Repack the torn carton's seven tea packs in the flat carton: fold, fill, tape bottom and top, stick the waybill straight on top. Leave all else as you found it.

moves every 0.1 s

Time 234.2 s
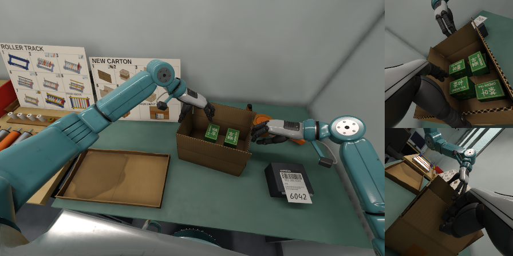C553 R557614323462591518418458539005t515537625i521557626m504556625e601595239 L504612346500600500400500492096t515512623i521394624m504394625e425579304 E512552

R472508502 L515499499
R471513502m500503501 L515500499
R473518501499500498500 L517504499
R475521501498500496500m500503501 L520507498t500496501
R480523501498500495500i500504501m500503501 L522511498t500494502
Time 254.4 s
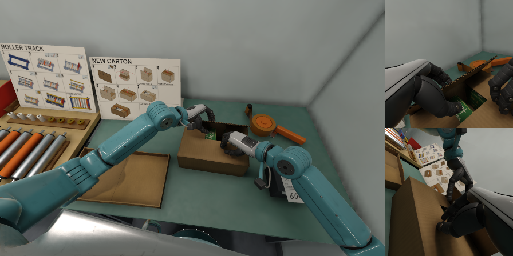C553 R531625321473591531441459570008t520535625i521558626m504558625e594602229 L515620344554584492459517410044t515480624i522422626m505419627e423599284 E512552

Rt488494500 L477519504496501499500t501492499i499504499m500504498
Rt489494500 L478518504495500500500t501491499i499505499
L480517503494500501500
L483516503493500502500
L488513501
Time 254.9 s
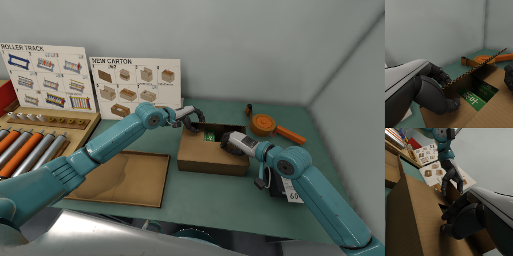C553 R531625322473591531441459570007t512536624i521558626m504558625e594603229 L507624346556582487459513410037t516471624i521421625m505418625e415597284 E512552

Rt496494501 L494511499
Rt497494501
hold
Rt498494501 L498508497
Rt498494502 L499501496498500501500t500504501i499504500m499505500
Rt499494502 L500494494t499511501i499501500m499503500
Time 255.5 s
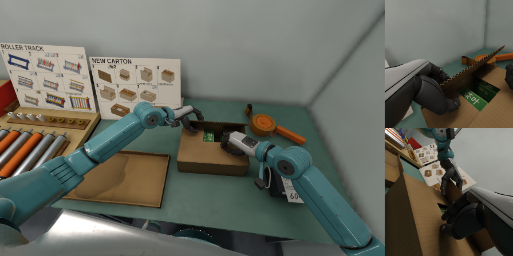C553 R532625321473591531441459570008t513535625i521558626m504558625e594603229 L506623346555582486460512409038t516472624i521420626m504419625e414596283 E512552

Rt499495502 L503488494499500500500t499516501i500499500m499500500
L506484494501498500500t500514500
Rt499496501 L509486493502493502500
L511489492502488503500
L514490491502485504500t500501500
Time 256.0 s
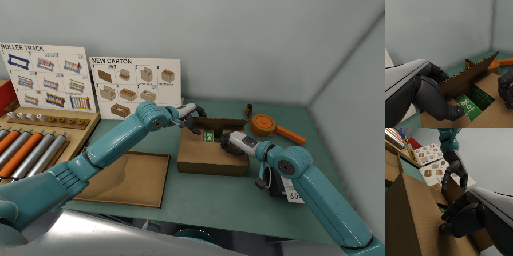C553 R532625322473591531441459570007t514535625i521558626m504558625e594602229 L509617342554584495471513405055t515488624i521418626m504418625e417599281 E512552

Rt499496500 L515491491502484504500t500497500i500501500
L518492492502486504500t500499500i500503500m501503500
L520494492502490503500
Rt499497500 L522496493501494502500
L523499493501498502500i500501500m500502500
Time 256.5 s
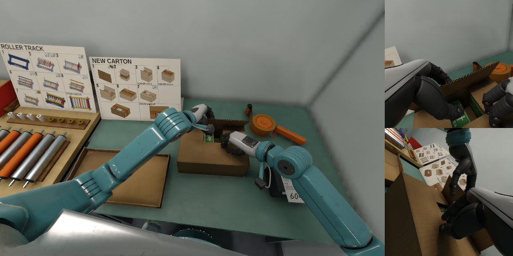C553 R532625322474591531441459570007t515535624i521558626m504558625e594602229 L518613339549586508489516402053t515486624i521419626m504418626e432605277 E512552

Rt499497501 L518502493t500495500i500503500
L510505492500500501500t500489499i500507499m500504499
L501507492499500500500t501481497i500512498m500507498
Rt499497501 L496508492t501477495i500516497m500510498
Rt499498501 L492509493499501499500t499507501i500500501m500504500
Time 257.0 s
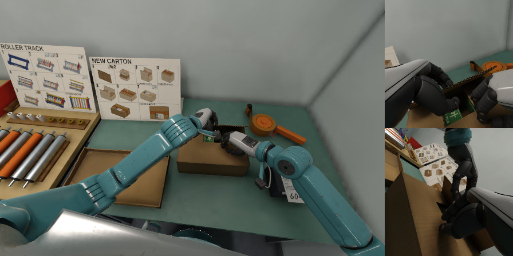C553 R532625321473591531441459570007t515536624i521558626m504558625e594602229 L521615336549587509489516402031t516469622i521426624m504421625e435606275 E512552

L490509494t499513503i500498501m500504501
L488510496t499516503i500495501m500504501
L487511497499500499500e483500494
L486512497i499499500m499509499
L486512497i499500500m498510498
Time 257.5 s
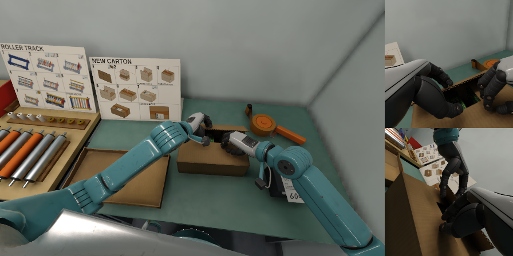C553 R532625322473591531441459570007t515536625i521558626m504558625e594602229 L514618334551585510489517402047t515482624i521423626m505418627e427607272 E512552

L490510498498500500500i500501500m498512498
hold
Rt500497500 Lm498512497
Lm499512497
hold
